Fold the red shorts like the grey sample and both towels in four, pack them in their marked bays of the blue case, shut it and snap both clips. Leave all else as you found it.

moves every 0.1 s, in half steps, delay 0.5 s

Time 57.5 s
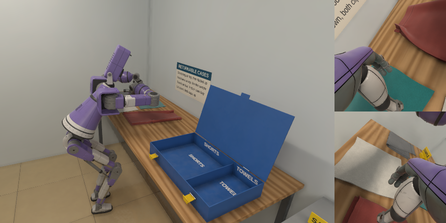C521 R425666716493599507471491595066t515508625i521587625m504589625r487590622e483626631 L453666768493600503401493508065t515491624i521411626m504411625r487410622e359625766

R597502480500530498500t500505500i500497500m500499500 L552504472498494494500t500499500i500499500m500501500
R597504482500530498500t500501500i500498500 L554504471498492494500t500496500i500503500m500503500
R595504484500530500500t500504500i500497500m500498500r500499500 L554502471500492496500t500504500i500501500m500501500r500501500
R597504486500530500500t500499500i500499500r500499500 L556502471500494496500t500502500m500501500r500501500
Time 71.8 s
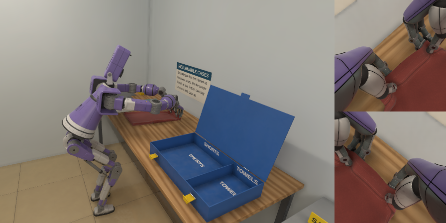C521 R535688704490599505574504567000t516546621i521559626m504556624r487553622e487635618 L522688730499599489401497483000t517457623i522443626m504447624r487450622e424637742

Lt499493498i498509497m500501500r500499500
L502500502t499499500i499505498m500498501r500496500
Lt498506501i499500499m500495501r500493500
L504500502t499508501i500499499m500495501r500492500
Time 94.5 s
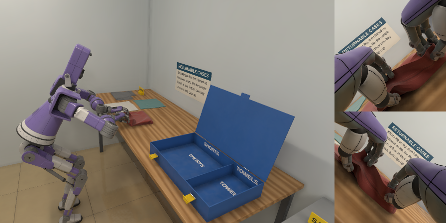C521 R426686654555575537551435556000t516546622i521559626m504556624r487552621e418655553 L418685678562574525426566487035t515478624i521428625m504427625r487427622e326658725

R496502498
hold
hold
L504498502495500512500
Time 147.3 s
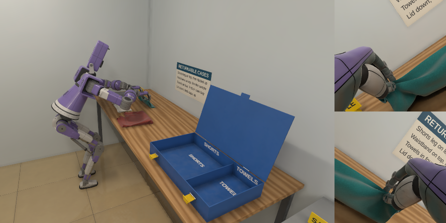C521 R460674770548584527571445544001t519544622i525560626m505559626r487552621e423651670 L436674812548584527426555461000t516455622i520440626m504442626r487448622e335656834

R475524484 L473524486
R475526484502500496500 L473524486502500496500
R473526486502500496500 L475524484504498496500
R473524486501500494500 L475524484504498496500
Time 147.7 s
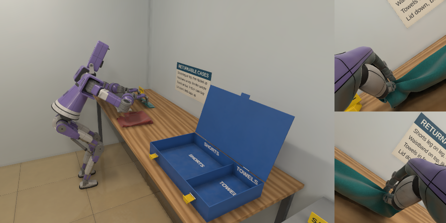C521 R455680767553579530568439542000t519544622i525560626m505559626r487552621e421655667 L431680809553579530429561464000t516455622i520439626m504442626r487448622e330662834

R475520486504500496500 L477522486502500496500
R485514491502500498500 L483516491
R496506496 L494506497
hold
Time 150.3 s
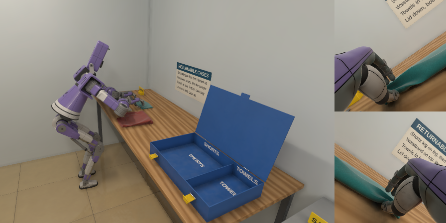C521 R444688761557575532564434540022t515529624i521565625m504565625r487566621e415663661 L421688803557575533433566465021t515472625i521435625m504435626r487435621e322668832

R487498493 L487498493m500499500
L496500498500500502500
hold
hold
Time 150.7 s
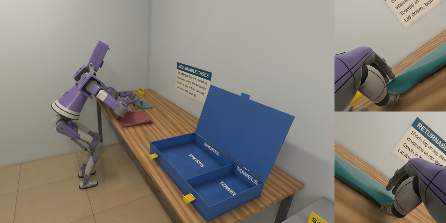C521 R440687759555577531566437541030t514525624i521569625m504569625r487570621e415662660 L417687801555577532431563464029t515476625i521431625m504431625r487430621e321668832

R502484500491492509500t501498500i500502500m500502500r500502500 L506482503497508510500t500502500i500498500m500498500r500498500
R502468502481486516500t501497500i500503500m500503500r500503500 L510466505494514523500
R500460502477482518500t500496500i500503500m500503500r500504500 L510460505494518529500t500504500i500497500m500497500r500496500
R496462502478482520500t500497500i500502500m500503500e526442498 L510462503494520529500t500502500r500498500
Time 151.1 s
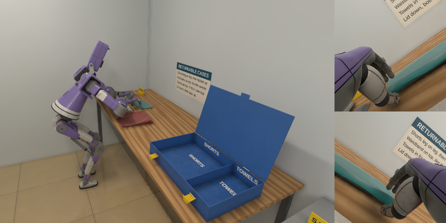C521 R437687757554579531567438541034t514523624i521571625m504571625r487572621e415662659 L413687799554579531430562464033t515477625i521429625m504429625r487429621e320668833

R496464500480482520500t500497500i500503500m500503500r500503500 L510464505494518529500t500504500i500497500m500497500r500496500
R494468502480480520500t500497500 L512468505494518529500t500502500i500498500m500498500r500499500
R494476500479480518500t500497500i500503500m500503500r500503500 L514474503496522526500t501504500i500496500m500497500r500497500
R492482501483478513500t500497500i500502500 L512482505496524522500t501502500i500498500e507458513
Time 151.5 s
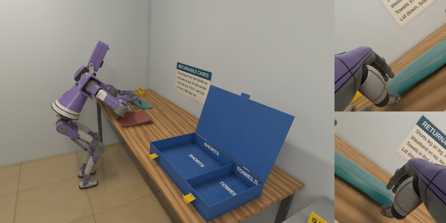C521 R437684757548583528568445549037t515521624i521573625m504573625r487573621e417658658 L414684799549583527424555466036t515478625i521427625m504427625r487427621e321664835

R490486501487472509500i500503500m500502500r500503500 L512486505497528516500t500503500i500497500m500497500r500497500e499462512
R486488501491468507500t500498500m500502500 L514490503499530510500t500502500
R484488499492468505500t500498500i500502500m500502500r500502500 L516490501501532508500t500503500i500497500m500497500r500497500
R482490500492468505500t500497500i500502500m500502500r500502500 L516490499501534508500i500498500
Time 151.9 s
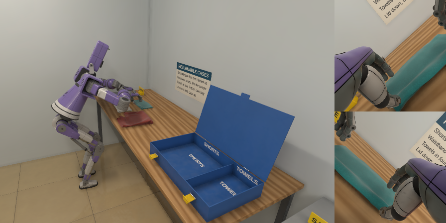C521 R435677757532593519566463565044t515518624i521576625m504576625r487577621e421647658 L416677800533593518410537476042t514482625i521424625m504424625r487424621e325654839

R480490502492468505500i500502500m500502500 L518490499501532508500t500503500i500498500m500498500r500497500
R476492502492466505500t500498500i500502500m500502500r500502500 L520492498501532508500i500498500m500498500
R472492502492466503500t500498500i500502500m500502500r500502500 L522492494501534508500t500502500i500498500m500498500r501498500
R470494501492466503500t500498500i500502500m500502500r500502500 L522492494501534508500t500502500i500498500m500498500r501498500
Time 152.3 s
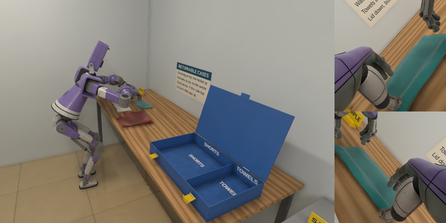C521 R433674757522596514554475580049t515515624i521579625m504579625r487580621e422640656 L418674800524596511403525494048t515485625i521421625m504421625r487421621e326646842

R468494503494468504500t500498500i500502500m500502500r500502500 L522492494501532508500t500502500i500498500m500498500r500498500
R466494503492468505500t500498500i500502500m500502500r500502500 L525492492501532508500t500503500i500498500m500498500r500498500
R462494505492466505500t500498500i500502500m500502500r500502500e507484511 L527494492501532508500i500498500m500498500r500498500
R460494503492468505500i500502500m500502500r500502500 L527496492501532508500t500503500i500497500m500497500r500498500
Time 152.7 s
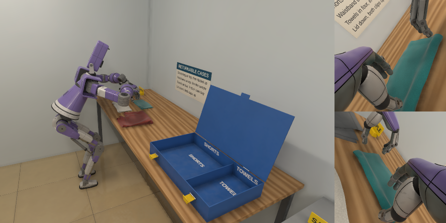C521 R428672757516598513534482592054t515512624i521581625m504581625r487582621e422637654 L422672800520598507403518518053t515488625i521419625m504419625r487418621e327642842

R458494503492468505500t500498500i500502500m500502500r500502500 L527496490501534508500r500498500
R456496504492468505500i500502500m500502500 L529494488501534508500t500503500i500497500m500497500r500497500
R454496504492466505500t501497500i500502500m500502500r500502500 L531496487501532508500t500502500
R452498504492468503500i500502500m500502500 L531498487503532508500t500502500i500498500m500498500r500497500e554486469
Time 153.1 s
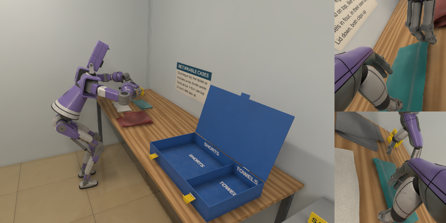C521 R421670758511599512511487599058t515510624i521583625m504583625r487584621e423634654 L427670798515599503410512541058t515490625i521417625m504417625r488416621e333640841

R448498506492468503500t500497500i500502500m500502500r500503500 L533498487503532508500e557482465
R446498506492468505500t500498500i500502500m500502500 L535498485501532508500t500502500i500498500m500498500r500498500
R446498504492466505500t500498500i500502500m500502500r500502500 L535498485501532508500
R448500504492468505500 L533498485500530506500
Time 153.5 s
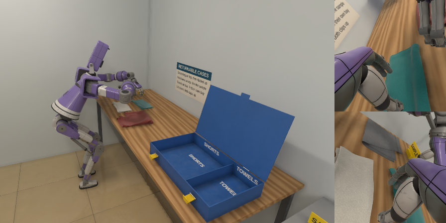C521 R412669759506600508487493599063t514508624i521586625m504586625r487586621e424632658 L432669796509600500422507562064t515493625i521414625m504414625r488413621e343638836

R466500503494480502500 L521498488502520504500
hold
hold
hold
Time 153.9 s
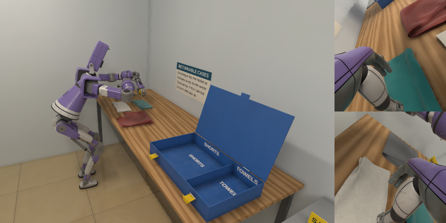C521 R401669759502600503464498593068t515505624i521588625m504588625r487589621e426632665 L439669793503600500438502579067t515494625i521412625m504412625r488411621e355636829

R500526504500502500500e500506496 L502526498
R499550506500504502500 L501552494
R499564506502506502500 L501566492
R498562504502506500500 L501562494
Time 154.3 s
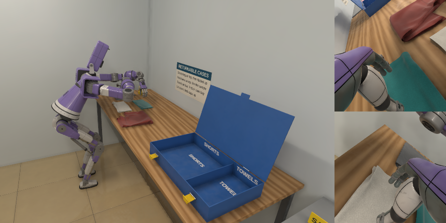C521 R394669760500600500450501587070t515504624i521589625m504589625r487590621e427632670 L444668791499600500451500587070t515495625i521411625m504411625r488410621e363633821

R498564502 L502564496498498498500
R500556502 L500558500
R500538500 L500540502500500500500
hold
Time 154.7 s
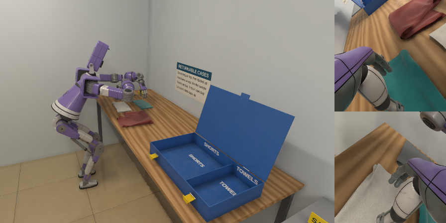C521 R393674760500600499451501587070t515504624i521589625m504589625r487590621e427634670 L444674790500600500451500587070t515495625i521411625m504411625r488410621e363636821

hold
hold
hold
R500502500 L500502500
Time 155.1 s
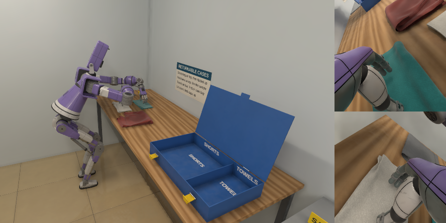C521 R393687761500600500454500589070t515504624i521589625m504589625r487590621e426641669 L444687789500600499450501587070t515495625i521411625m504411625r488410621e362643820

R500506500 L500506500
R500508500 L500508500
R500508500 L500508500
R500508500 L500508500
R500508500 L500508500
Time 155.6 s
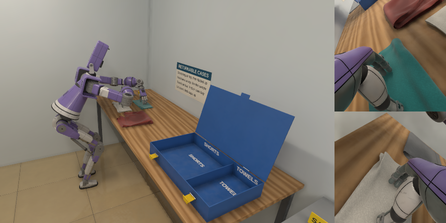C521 R393688761500600500454500589070t515504624i521589625m504589625r487590621e426642669 L444688789500600500450500587070t515495625i521411625m504411625r488410621e362644819

R500506500 L500508500
R500506500 L500508500
R500506500 L500508500
R500506500i500501500
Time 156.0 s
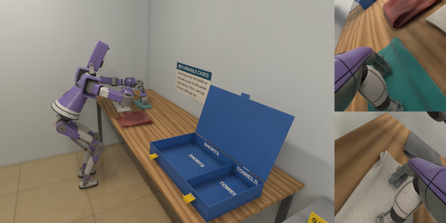C521 R393690761500600500454500589070t515504624i521589625m504589625r487590621e425643669 L444690789500600500450500587070t515495625i521411625m504411625r488410621e362645819

Rm500501500 Lt501501499m500499500
R500506500m500501501 L500508500
R500508500 Li499499500
Rt500499501m500502501
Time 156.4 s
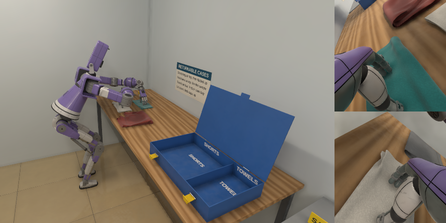C521 R393691761500600501454500589070t515504624i521589625m504589625r487590621e425644669 L444691789500600500450500587070t515496625i521411625m504411625r488410621e362645819

L498508502m500498501
Ri500501501 Lt501499501i500498500
hold
Rt500498499i500499500m500501500r500499500 L500508500
Rt500504500i500495500m500498500r500494500 Lt501497500i500502500m500502500r500502500
Rt501516500i500490500m500495500 Lt500495500m500501500r500505500
R502506498t501528498i500483499m500491499r500494500 Lt501488500i500506500m500503500
Lt501480499i500510500m500506500r500504500
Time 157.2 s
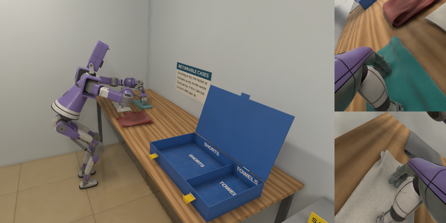C521 R393691761500600501454499589070t515504625i521589625m504589625r487590621e425644669 L444691789501600499450501587071t515496624i521410625m504410625r488410621e362645819

Rt501518497i500486498m500490499r500493500 Lt501479499i500512500m500507500r500503500
Ri500489499m500489500r500489500 Li500510500m500508500r500505500
R500508500t500501499i500492499r500489500 Lt500493499i500507500m500507500r500507500
Rt500495501i500499500m500498501r500495500 Lt500501500i500503500m500504500r500504500
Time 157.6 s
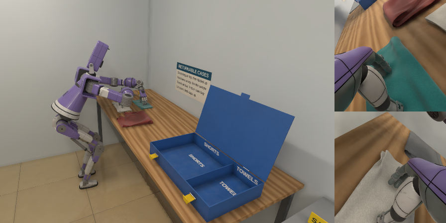C521 R393691761500600501454499589062t515509625i521585626m504587625r487585621e425644669 L444691789501600499450501587068t515495624i521411625m504411625r488413621e362645819

Rt499487502i500509501m500507501r500505500 Lt500509501i500499500m501500500r500499500
R502506498t499482502i500514501m500511501r500511500 Lt500514501i500496500m500497500r500495500
Rt499482501i500515501m500512501r500510500 Lt500514501i500495500
Rt500484500i500513500m500510500 Lt500512500i500495500
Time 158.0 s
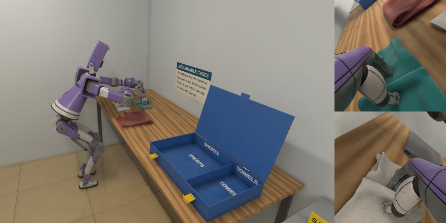C521 R393691761500600501454499589026t516530622i521569625m504574624r487576622e425644669 L444691789501600499450501587041t516475624i521421625m504418625r488418621e362645819

Rt500488500i500509500m500507501 Lt500510500i501495500m500497501
Ri500507500
Rt500500501i500500501m500499500r500499500 Lt500501500i500499500m500499501r500503500
Rt500508500i500497500m500499500r500496500 L500510502t500492500i500503500m500501500r500507500
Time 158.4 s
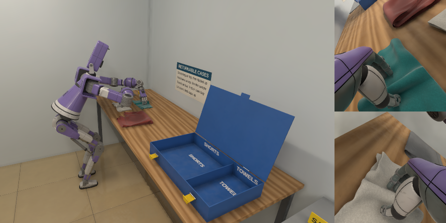C521 R393691761500600501454499589043t515519624i521576625m504578625r487579622e425644669 L444691789501600499450501587048t515483624i521420625m504419625r488418621e362645819

Rt501518499i500491500m500496500 Lt501485499i500507500m500503500
Rt502529496i500485499m500493500 Lt501479498i500511499m500505499
Rt503533493i500482498m500491499 L500508502t501479497i500512499m500506499
Rt502523494i500484497m500490498r500495500 Li500510499m500507500r500503500
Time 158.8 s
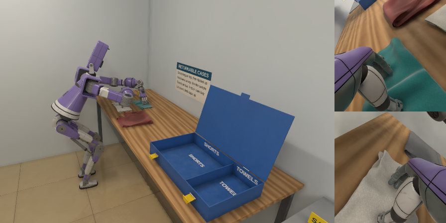C521 R393691761500600501454499589064t515507624i521586625m504585625r487583622e425644669 L444691789500600499450501587060t515492624i521417625m504417625r488416621e362645819

Rt501510497i500490498m500492499r500493500 L498508502t500493499m500505500r500504500
Rt499497502i500497500m500497501r500496500 Lt500502501i500502500r500503500
Rt498484504i500505501m500502501r500501500 Lt499510502i500497501m500500501r500499500
Rt498478505i500509502m500504502r500504500 Lt499514502i500495501m500498501r500496500
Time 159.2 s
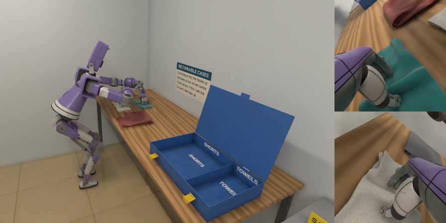C521 R393691761500600501454499589037t516526623i521577625m504580625r487579622e425644669 L444691789501600499450501587040t516477623i521423625m504420624r488423621e362645819

Rt499478503i500510501m500505501 Lt499514502i500494501
Rt499482502i500509501r500503500 Lt500512502i500494501m500498501
Rt500487501i500508501m500504501 L500510502t500509501i500494501m500498501
Rt500490501r500501500 Li500495500
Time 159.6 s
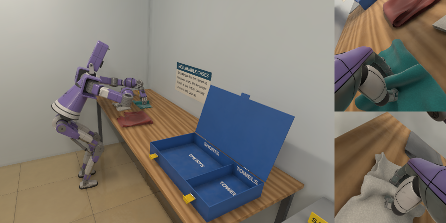C521 R393691761500600501453499589016t517539620i521568624m504572624r487574622e425644669 L444691789501600499450501587027t516470622i521429625m504425624r488426621e362645819

Rt500499501i500501501m500499501r500498500 Lt501503500i500498500m500500501r500502500
Rt501508500i500497500m500499500r500494500 L498510502t501500500i500501500
Rt501518498i500492499m500497500 L498508502t501493499i500504500m500501500r500507500
Rt502526495i500488498m500494499 Lt501487498i500507499m500503499
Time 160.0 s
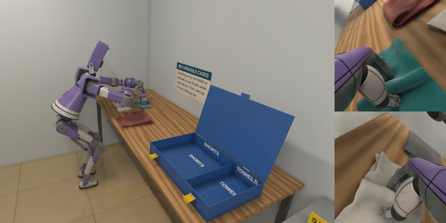C521 R393691761500600501454499589044t515517624i521576625m504576625r487577621e425644669 L444691789501600499450501587043t515483625i521425625m504424625r488423621e362645819

Rt502527493i500485497m500492498r500497500 Lt502481497i500510499m500504499
Rt501517496m500492499r500496500 Lt502477495i500513498m500507499
Rt500505499i500494499r500495500 Lt502481495i500512498m500507499r500503500
Rt500498502i500498500r500495500 L500510502t501488497i500510498m500507499r500505500
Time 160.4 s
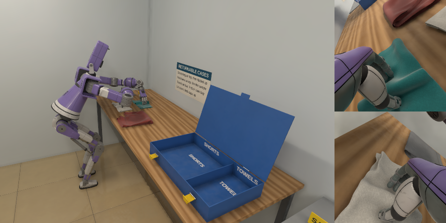C521 R393691761500600501454499589047t515515625i521577626m504577625r487574621e425644669 L444691789501600499450501587045t515485625i521424625m504424626r488424621e362645819

R500508500t499495502i500499501r500495500 Lt500497500i500506499r500506500
Rt499494502m500499501r500496500 Lt499502502i500503500m500502501
R502508498t499494502i500500501r500497500 L498508504t499504502i500502500r500504500
Rt499494502i500501501 Lt499505502i500501500
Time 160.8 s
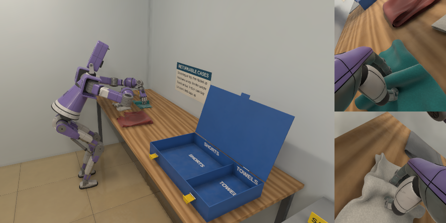C521 R393691761500600501453499589013t516539620i521565624m504569624r487569621e425644669 L444691789500600499450501587018t516465621i521433624m504429624r488430621e362645819

R502508498 L498510504m500501500r500503500
Rt500495501i500502500r500501500 Lt499505501i500499500r500500501
R502508498t500493501i500504500m500501500r500504500 Lt499507502i500497501m500499501r500496500
Rt500492502i500505501m500502501r500506500 Lt499509502i500496501m500498501r500493500
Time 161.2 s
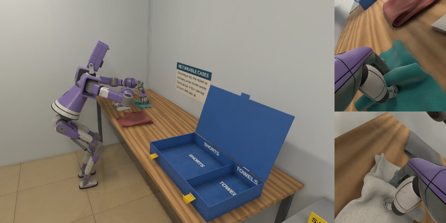C521 R393691761500600501454499589015t516535622i521564624m504567624r487564621e425644669 L444691789501600499450501587013t516463622i521436624m504433624r488436621e362646819

Lt499509501i500495501
Rt500493501i500505501 Lt500508501i500495501m500498501
Rt500493501 Lt500507501i500495501m500498501
Ri501505501 Lt500506501i500495501
R502506500t500498501i501501501m500499501r500498500 Lt500502501i500497501r500502500
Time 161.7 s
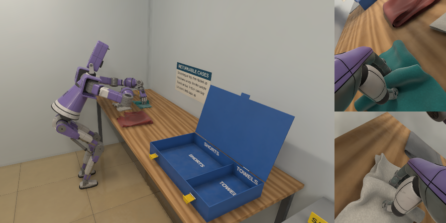C521 R393691761500600501453499589021t515531623i521565624m504568624r487565621e425644669 L444691789501600499450501587019t515468623i521435625m504433625r488436622e362646819

Rt500503499i500499500r500494500 L500508502t501496499i500501500m500501500r500506500
Rt500509498i500496499m500498499 Lt501491498i500504499
R500508498t501513497i500494499m500497499 L500510502t501489498i500505499m500503500
Rt501512498i500494499m500497499r500498500 Lt501489497i500506498m500503499
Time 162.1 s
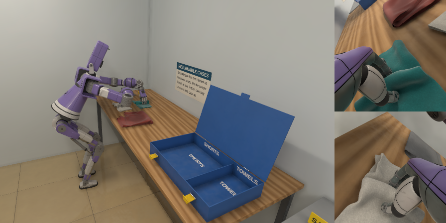C521 R393691761500600501453499589026t515527624i521567625m504568625r487569621e425644669 L444691789501600499450501587026t515474624i521433625m504432625r488431622e362645819

Rt502515496i499491498m500496499 Lt501485496i500509498m500505499r500501500
Rt502517494i499489497m500494499r500498500 Lt502482493i500511497m500506498r500502500
R502508500t502517494i499489497m500494499r500497500 Lt502480492i499512496m500507498
Rt502518492i500488496m500494498 Lt502480491i499512496m500507498r500502500
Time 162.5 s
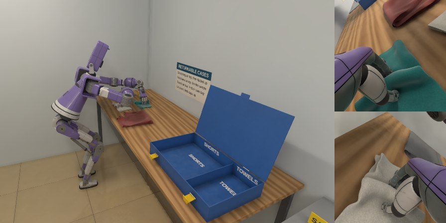C521 R393691761500600501453499589021t515530623i521566625m504567625r487564621e425644669 L444691789500600499450501587021t515470623i521434625m504433625r488436622e362645819

Rt502519492i500487496m501494498r500497500 L498510504t502480491i499513496r500502500
Rt502520491i500486495m501494498 Lt503479491m501507498r500502500
Rt502521490i499485495m500493498 Li500514496
Rt502522490m500493498r500499500 Lt503478490m501508498r500502500
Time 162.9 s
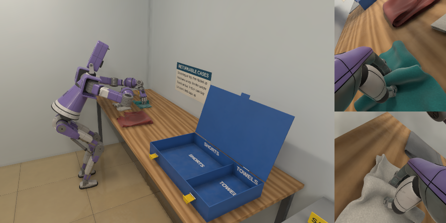C521 R393691761500600501453499589009t516539622i520562624m504563624r487562621e425644669 L444691789501600499450501587009t516462622i521439624m504436624r488438622e362645819

Ri499485495r500499500 Li500515495r500502500
Ri500484495r500498500 Lm500508498r500502500
Rt503523490m500493498 L498510502t502477490i499515495r500502500
Ri499484494
Rt502524489i499484494m500492498r500499500 Li499516494m500508497
Ri499483494r500498500 Lt503476489m500509497r500502500
R502508498m501492497
Rt503525489m501491497
Ri499483493
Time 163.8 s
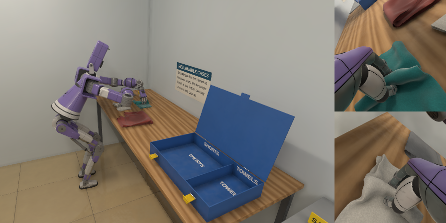C521 R393691761500600501454499589006t516540622i521560625m504560624r487557622e425644669 L444691789501600499450501587006t516461622i521440625m504439624r488442622e362646819

Rt503525488r500499500
Rt503526488i499482493
R500508498r500498500 Li499517494
R500506498 L498506502
R500490498m500490496 L498492502t503475489
R500474498 L498474504r500502499
R500462498 L500462502m501509497
R500456500 L500456500t502474488i499517493
R500458500 L500458500
R500458500 L500456500i498518493r500501500
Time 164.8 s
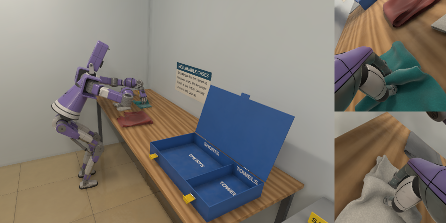C521 R393691761500600501454499589005t516540623i521560625m504560625r487555622e425644669 L444691789501600499450501587006t516461623i521440625m504440624r488443622e362645819

R500458500 L498458500
R500458500498500500500 L500456500r500501500
R500458500 L500458500
R500458500 L500458500t503473487
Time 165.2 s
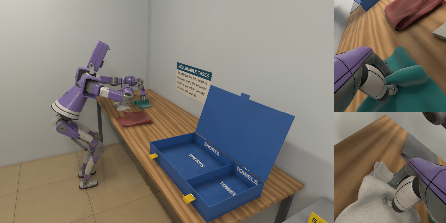C521 R393684761500600500454500589005t516540623i522560625m504560625r487554622e426641669 L444684789500600500450500587005t516461623i522440625m504441625r488445621e362642820

R500460500i498482493e504474502 L500458500r500501500
R500458500 L500458500502500502500
R500458500 L500458500e506472498
R500458500 L500458500e504470500
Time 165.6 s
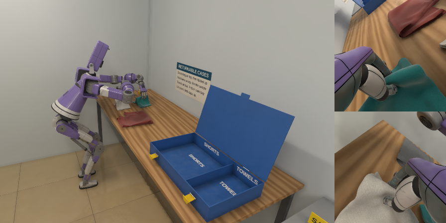C521 R393675761500600500454500589005t516540623i522560625m504560625r487554622e427636670 L444675790500600500450500587005t516461623i520440625m505441625r488445622e363638820

R500458500 L500458500m500509497
R500460500 L500458500
R500460500 L500458500
R500462500 L500460500
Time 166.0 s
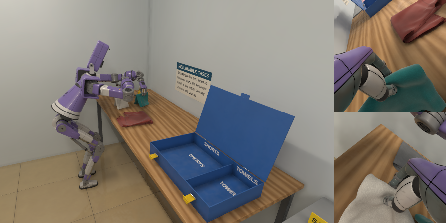C521 R393666761500600500454500589005t516540623i520560625m503559625r487554622e428631671 L444666790500600500450500587005t516461623i520440625m505441625r487446622e364634820

R500474500 L500476500i500518493
L500490500
hold
hold
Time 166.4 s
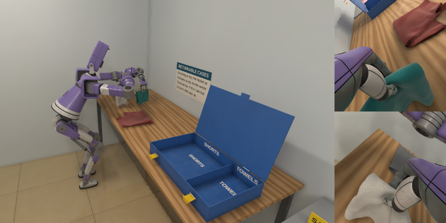C521 R393657761500600500454500589005t516540623i520560625m503559625r487554622e428627673 L444657790499600501450499587005t516461623i520440625m504442625r487446622e365628820

Lr500501500
hold
hold
hold
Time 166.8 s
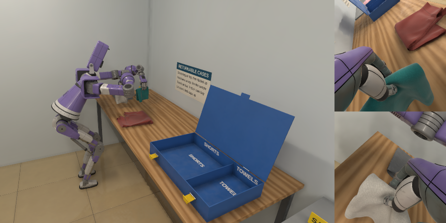C521 R393651761500600499454500589005t516540623i520560625m503559625r487554622e428624673 L444651790499600501450499587005t515461623i519441625m504442625r487446622e366625819

hold
hold
hold
hold
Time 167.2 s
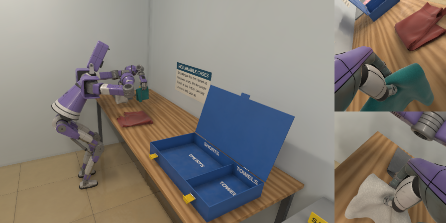C521 R393651761500600499454500589005t516540623i520560625m503559625r487554622e428624673 L444651790499600501450499587005t515461623i519441625m504442625r487447622e366625819

hold
hold
hold
R517492489500510500500 L491492511500488498500
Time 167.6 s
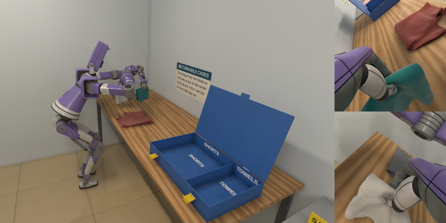C521 R393651761500600499454500589005t516540623i520560625m503559625r487554622e428624673 L444651790499600501450499587005t515461623i519441625m504442625r487447622e366625819

R534484477502522498500 L482486524500476498500
R542482472502528498500e490484449 L477482532500470498500
R540484475502528498500 L478482530500472498500t504472487i501518493
R542484476502528498500 L478484528500472498500
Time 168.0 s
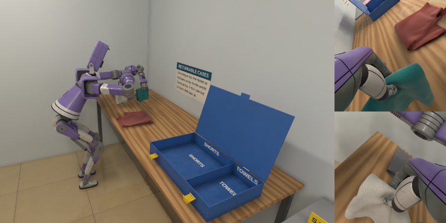C521 R393651761500600499454500589005t516540623i520560625m503559625r487554622e428624673 L444651790499600501450499587005t515461623i519441625m504442625r487447622e366625819

R542482478502528498500 L478484526500472496500
R541484481502528498500 L476484526500470496500i499518493m500510496e459490534
R539484483502528498500t504527487i500482493 L478484524500470498500
R539484485502528498500 L478484524500472498500i499519493
